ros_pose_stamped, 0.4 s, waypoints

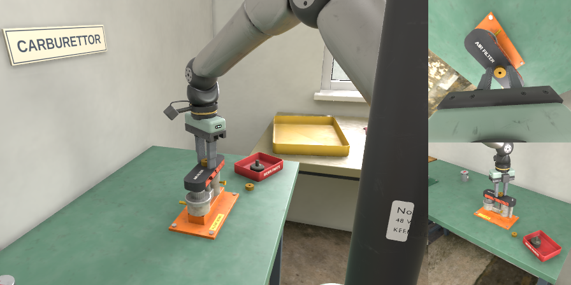R 375 489 146, 1 0 -100, 54 84 1, 34. Camera -312 202 482, 87 33 -36, 35 -94 -3
pose: {position: {x: 0.3752, y: 0.4888, z: 0.1462}, orientation: {x: 0.284, y: 0.959, z: 0.002, w: 0.004}}
gripper: {position: 0.0336}

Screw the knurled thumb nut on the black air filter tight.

pose: {position: {x: 0.3751, y: 0.4887, z: 0.1466}, orientation: {x: -0.137, y: 0.991, z: 0.001, w: 0.002}}
